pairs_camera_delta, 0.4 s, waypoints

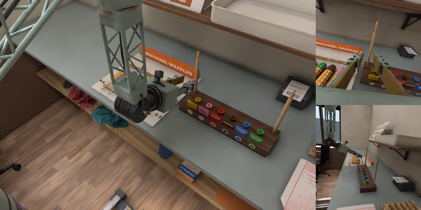R 116 -97 997, 57 -29 77, 81 37 -46, 42. Camera 1622, -7 -67 -74

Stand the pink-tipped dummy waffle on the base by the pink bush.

position x=-38 y=+1 z=+25 rotation rx=-23.0 ry=-7.4 rz=+9.6
